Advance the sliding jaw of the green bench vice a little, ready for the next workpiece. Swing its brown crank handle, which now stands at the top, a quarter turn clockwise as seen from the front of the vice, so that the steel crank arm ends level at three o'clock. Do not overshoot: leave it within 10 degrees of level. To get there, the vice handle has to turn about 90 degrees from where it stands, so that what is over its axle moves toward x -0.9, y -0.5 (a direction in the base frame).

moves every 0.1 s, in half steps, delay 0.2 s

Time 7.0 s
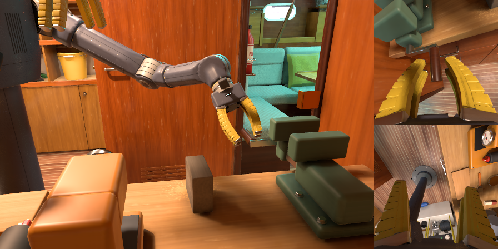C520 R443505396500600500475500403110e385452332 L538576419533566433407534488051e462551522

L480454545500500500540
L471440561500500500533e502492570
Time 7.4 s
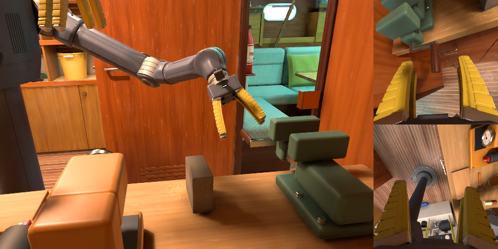C520 R443505396500600500475500403110e385452332 L534568427533566433407534488104e462550532

L472444557
L479458542
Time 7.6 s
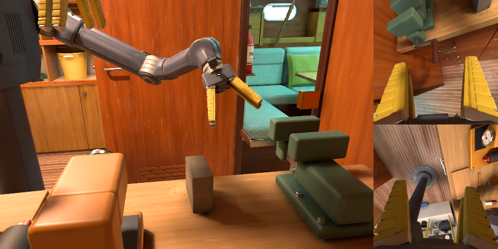C520 R443505396500600500475500403110e385452332 L531561434534566433407535487110e462549540

L490476520
hold
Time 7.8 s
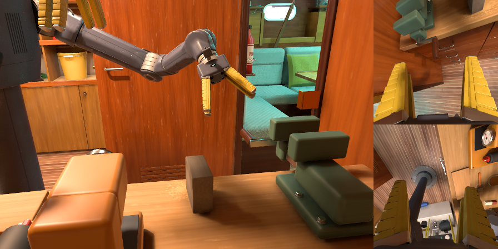C520 R443505396500600500475500403110e385452332 L528556439533566433407535488110e462547545

hold
L500500500
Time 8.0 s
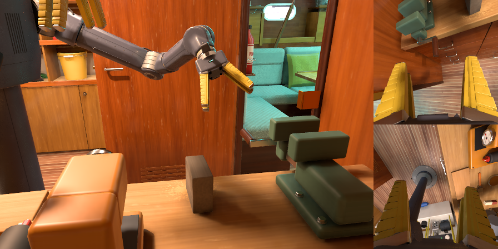C520 R443505396500600500475500403110e385452332 L528556440533566433407534488110e462547546

hold
hold
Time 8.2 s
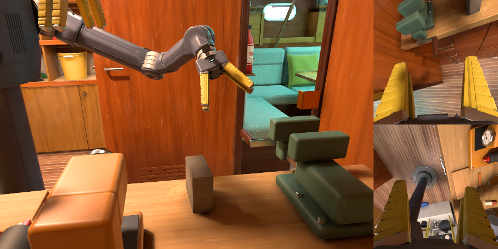C520 R443505396500600500475500403110e385452332 L528556439533566433407534488110e462547546

hold
hold
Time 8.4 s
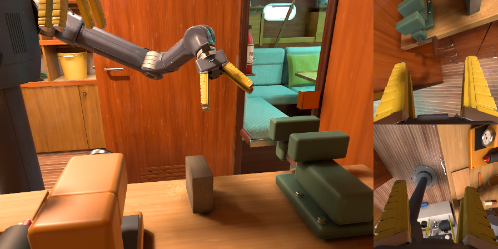C520 R443505396500600500475500403110e385452332 L528556440533566433407534488110e462547546

hold
hold
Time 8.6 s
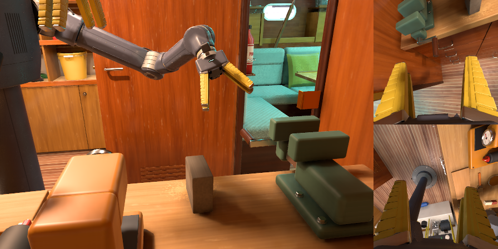C520 R443505396500600500475500403110e385452332 L528556440533566433407534488110e462547546

hold
hold
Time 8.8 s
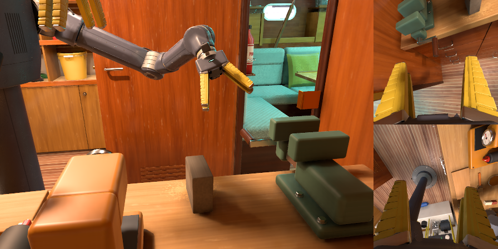C520 R443505396500600500475500403110e385452332 L528556440533566433407534488110e462547546

done
